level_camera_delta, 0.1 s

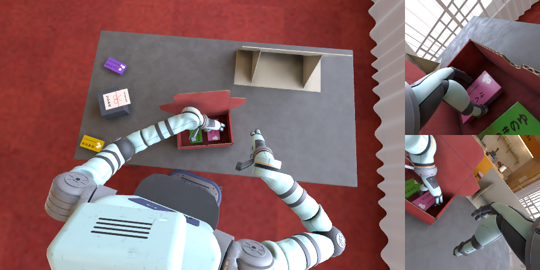R 176 904 152, 0 100 0, 10 0 100, 75, tips 13 -4 105, 18 83 105, 3 83 105. L 33 1085 256, 0 100 0, -100 0 -8, 51, tips 13 -6 104, 18 -69 105, 4 -70 105. Base. Camera 1886, -2 98 21, 100 2 0

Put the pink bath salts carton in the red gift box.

R500500500500500500500t500500500i500500500m500500500 L500503500500500500501t500501500i500499500m500499500 B500500500
